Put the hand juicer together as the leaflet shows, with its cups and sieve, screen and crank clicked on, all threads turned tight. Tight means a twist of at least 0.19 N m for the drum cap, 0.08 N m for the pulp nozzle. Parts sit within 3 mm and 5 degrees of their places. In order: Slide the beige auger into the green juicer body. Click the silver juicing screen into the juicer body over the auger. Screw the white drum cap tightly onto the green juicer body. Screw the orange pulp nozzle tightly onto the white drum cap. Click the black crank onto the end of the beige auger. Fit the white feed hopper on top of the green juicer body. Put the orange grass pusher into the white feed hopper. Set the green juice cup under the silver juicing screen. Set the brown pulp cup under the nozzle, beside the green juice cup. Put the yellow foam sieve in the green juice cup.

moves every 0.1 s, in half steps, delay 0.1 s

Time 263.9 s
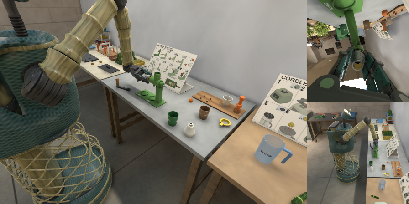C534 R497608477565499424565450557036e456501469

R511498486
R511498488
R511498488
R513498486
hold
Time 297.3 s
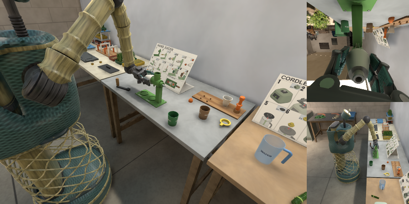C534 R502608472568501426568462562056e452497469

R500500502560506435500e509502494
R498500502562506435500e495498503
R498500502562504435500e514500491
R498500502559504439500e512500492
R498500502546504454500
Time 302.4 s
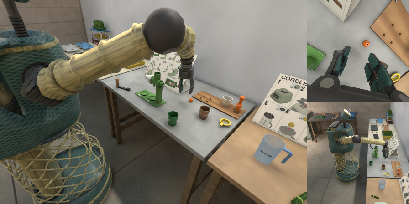C534 R560622461510599495591489460052e508519361

R552552517507484514500
R529540510505490507500
R509520506
hold
hold
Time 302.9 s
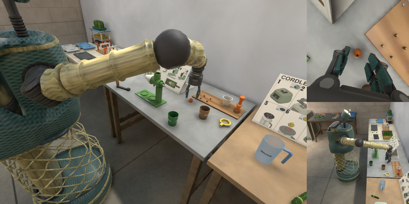C534 R570633464499600500595501470052e515532366

R500498500
R500504502
R499522504502502498500
R497538505
R497544504500502500500e509520508
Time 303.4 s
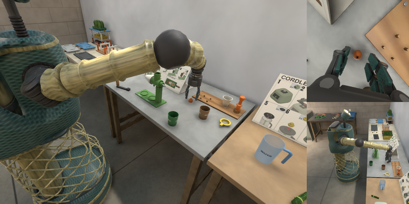C534 R570637465500600501595500469052e516534367

R499536504e509520506
R500518502
hold
hold
R500498500500500500465
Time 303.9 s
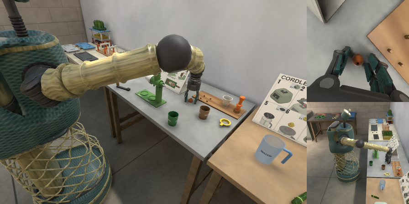C534 R570642465500600500595500468052e517536368

R500500500
hold
hold
hold
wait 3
R493476507497496495500
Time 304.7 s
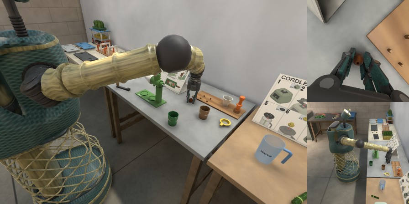C534 R570642465500600500595500468025e517536368

R483454515494492491500
R466442526485484483500
R454444536478478475500e476432550
R449448543475476473500e473432564
R449452543473476474500e471434574
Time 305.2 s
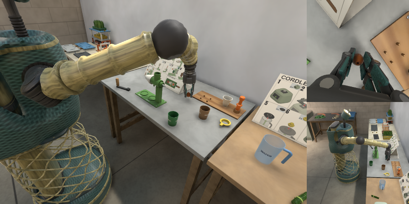C534 R564631470513599492597486480025e513525374

R449454541470474476500e467436581
R449458541470474478500e465440585
R449460543469472480500e462446588
R447464542467472481500e459452592
R447468540463470482500e457460593
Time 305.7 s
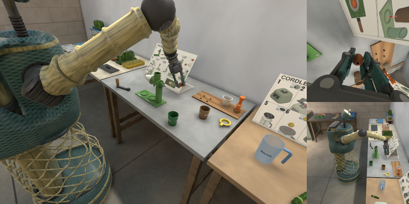C534 R550619481539588473592462511025e504508395

R447472538460468486500e457466593
R447476538457466489500e454472595
R447482538454466495500e455480593
R448488536449464500500e457490593
R450492535446466503500e457494591
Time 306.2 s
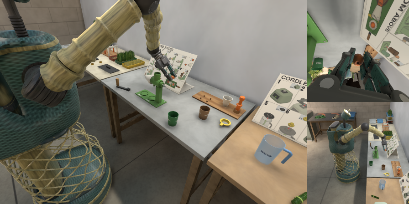C534 R536612491560569458577465553025e491499420

R449496532444468505500e457502589
R447500530443468509500e456508585
R444500525441474510500e455510583
R441498519441480509500e455512581
R433498511444486507500e451512580
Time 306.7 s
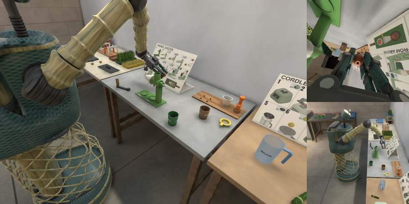C534 R522611499570547447557507582025e479500444

R424498503448492504500e425502587
R420496490455500499500e409496588
R416492479461508492500e422504574
R415492468467512489500e439510559
R417494457470516486500e449514551
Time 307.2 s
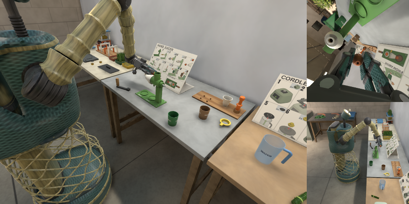C534 R501609499573520434553544572025e460501465

R440492453478514485500e465510534
R468496457486510489500e485506515
R490498469493508494500
hold
hold
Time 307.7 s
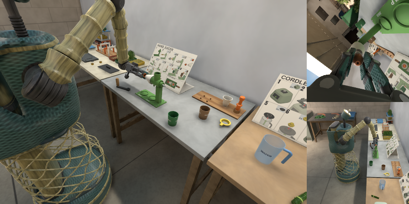C534 R488608488567500425564550558025e452502473

R508502491500500500500
R514504482
R516502481
R511500486500500498500
R506500493511500488500
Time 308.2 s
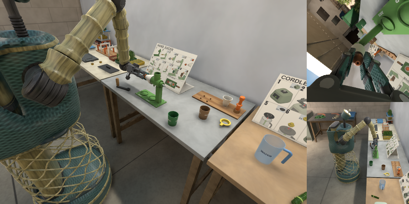C534 R490608485566500425565550558025e453502472

R505498497522500474500e489494504
R503498496539500457500e491496502
R503498496553500439500e496496499
R503498496559500432500e498498498
R503498496561500433500e503498496
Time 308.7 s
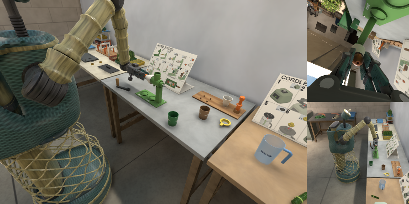C534 R491608485566500425574511566025e451501473

R503498496561500431500e500498498
R503498496563502431500e500498500
R503498496563502431500e500498498
R503500496561500431500e502500498
R503500496561500433500e503500496
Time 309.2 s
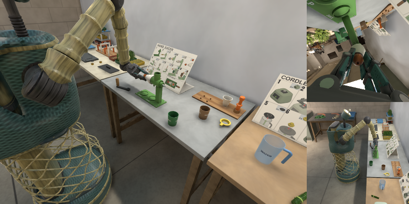C534 R491608485567500426554432549025e451501473

R503498496562502433500e503498496
R503500496562502433500e503498496
R503500496562500433500e503498496
R503500496563500431500e503498496
R503500496563502431500e503498496
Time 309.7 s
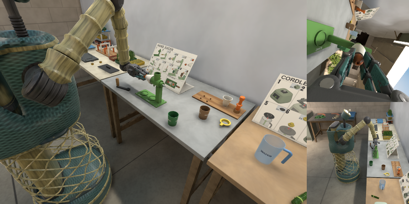C534 R491608484567499426491401493025e451502473

R503500496562500433500e503498496
R503500496562500433500e505498495
R503500496562500433500e509500494
R503500496562500433500e503498496
R503500496562500433500e498496498
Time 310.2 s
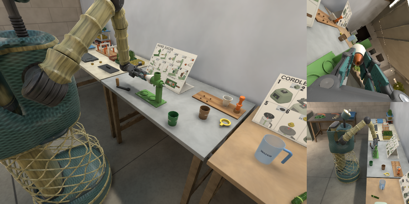C534 R491608484567499426442437449025e451502473

R503500496552500445500e507498493
R503500496536500462500e509498494
R500500500520500480500
R497500504
R497500505
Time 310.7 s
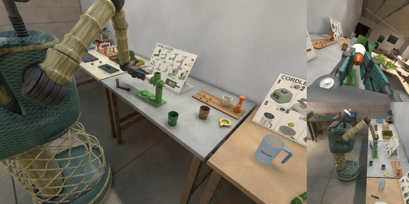C534 R491608484567499426426490434025e451502473

hold
hold
R500500500500500500500
hold
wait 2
R500500502500500500517
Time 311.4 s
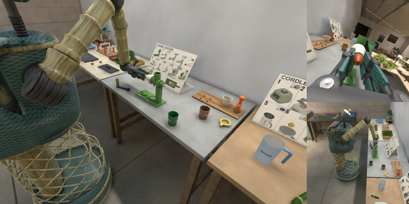C534 R491608484567499425426490434025e451502473

hold
hold
hold
R498500500498500502500
R500500500489500512500
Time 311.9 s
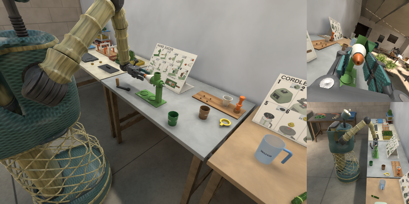C534 R491608485567499425426490434042e451502473

R500500500478498528500e521502486
R500498500457498552500e539506479
R500498498437500571500e545512478
R500500500429500578500e547516479
R500500500427500579500e545518478
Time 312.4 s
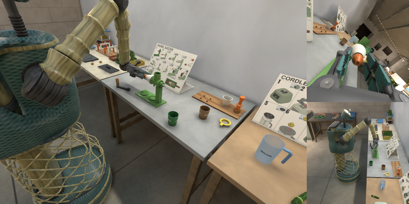C534 R491608484567500426438445444042e458503469

R500500498429500578500
R500500498432498576500e509504496
R500498502432498576500e498498502
R498498502432500576500e498500502
R500500500432500576500e500500500
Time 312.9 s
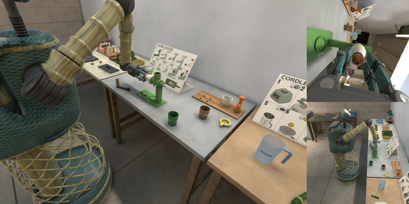C534 R491608484567500426500400500042e464505466

R500500500432498576500e500500502
R498500500432498576500e500500502
R498500500432500576500e498500502
R500500500432500576500e498500500
R500500500432498576500e500500500
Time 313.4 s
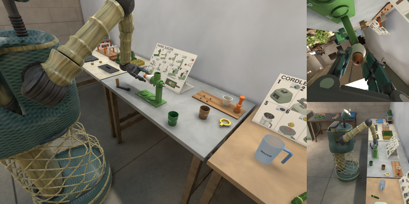C534 R491608484567500425565452558042e464505467

R500500500432498576500e500500500
R500500500432500576500e498500502
R500500500432500576500e498500502
R500498500432500576500e500498500
R500498500432500576500e500500500
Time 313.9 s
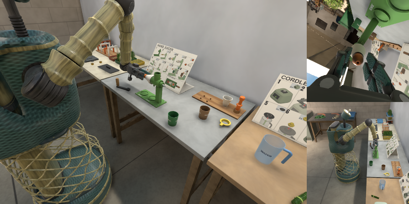C534 R491608485567500425570536562042e464506467

R500500500432498576500e500500500
R500500500434498576500e498500500
R498500500432500576500e498498502
R498500500432500576500e500500502
R500500500432500576500e500500500
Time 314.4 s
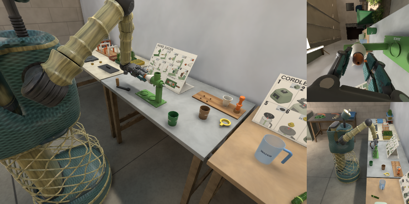C534 R491608484567500425517597515042e464505467

R500500500432500576500e500500500
R500500500432500576500e500500500
R500500500436498573500e496498501
R500500500452498556500e482492507
R500498500468500536500e471488514
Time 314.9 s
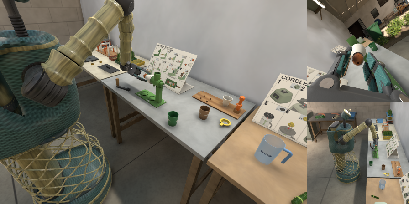C534 R491608484567499426451575455042e464505467

R498498502484500517500
R500500502495500505500
hold
R500500498500500500474
hold
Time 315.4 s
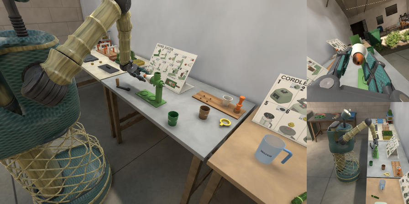C534 R491608485567499426440558445042e460504469

hold
hold
R500500500502500498500
R500500500511500488500
R500500500524500474500
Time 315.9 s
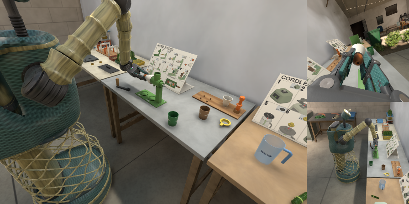C534 R491608484567500426440559446025e460504469

R500500500544500452500
R500500500561500433500e457488520
R500500500566502428500e471492513
R500500500563502431500e489498504
R500500500560502435500e496498499
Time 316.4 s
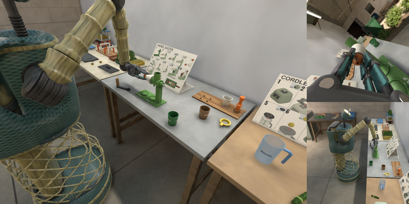C534 R491608484567499426479596480025e452502473

R500500500560500435500e500498498
R500500500562500435500e505498495
R500500500562500435500e507498495
R500500500562500435500e500498498
R500500500562500435500e500498498
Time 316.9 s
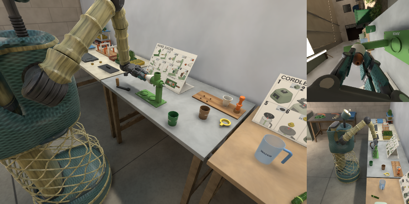C534 R491608484567499426540585534025e452502473

R500500500562500435500e505498495
R500500500560500435500e505498495
R500500500560500435500e498498498
R500498500560500435500e498496498
R500498502562500435500e503498496
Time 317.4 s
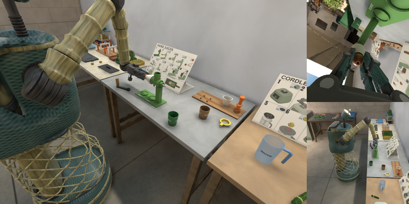C534 R491608484566499425574517565025e451502473

R500500502562500433500e496496499
R500500502561500433500e496498501
R500500502560500435500e505500497
R500500502560500435500e507500495
R500500502560500435500e496498501
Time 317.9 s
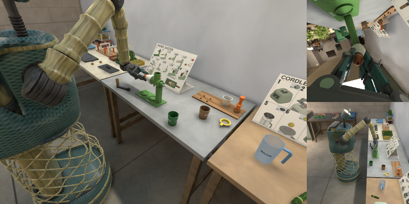C534 R491608484567500425558437552025e451501473

R500500502560500435500e496498501
R500500502561500433500e505500497
R500500502561500433500e509500496
R500500502560500435500e496498501
R500500502560500435500e496498499
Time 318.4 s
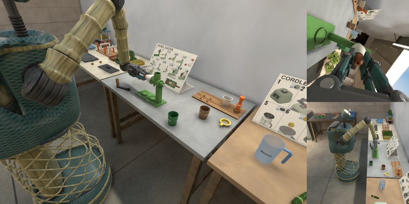C534 R491608484567499426503400504025e452502473

R500500502562500435500e505498495
R500500502562500435500e507498495
R500500502562500435500e498496500
R500500502562500435500e498498498
R498500502562500435500e505498495
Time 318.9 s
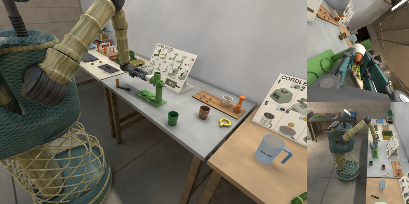C534 R491608484567499426446430453025e451502473

R500500502557500440500e505498495
R500500502544500454500e509500494
R500500500528498471500
R500500500513498486500e500498498
hold
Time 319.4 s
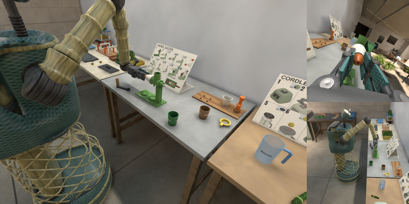C534 R491608484567499425426489434025e452502473

hold
hold
hold
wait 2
R500500500502498500517
hold
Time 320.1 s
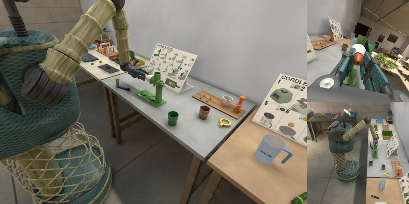C534 R491608484567499425426491434025e452502473

hold
R500500500500500502500
R500500500497500505500
R500500500487500514500
R500500500474500529500e518506491
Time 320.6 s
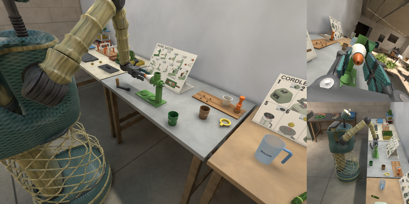C534 R491608484567500426426487434042e453502472

R500500500452498554500e536510483
R500498498437498571500e545512478
R500498498429500578500e547516479
R500500500427500579500
R500502500429500578500
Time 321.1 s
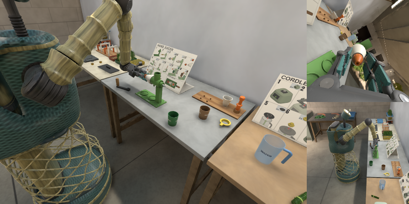C534 R491608484567500426454421459042e462504468

R500498500432498576500e512504492
R500498500432498576500e502500498
R500500500432500576500e498500502
R500500502432500576500e498500502
R500500500432498576500e500500500
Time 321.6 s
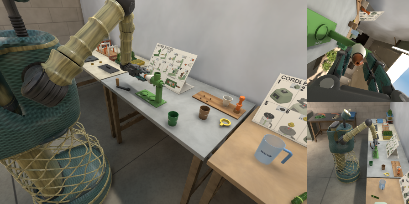C534 R491608484567500426523405520042e465505466

R498498500432498576500e500500500
R498500500432500576500e500500500
R500500500432500576500e498500502
R500500500432498576500e500500500
R500500500432498576500e500500500
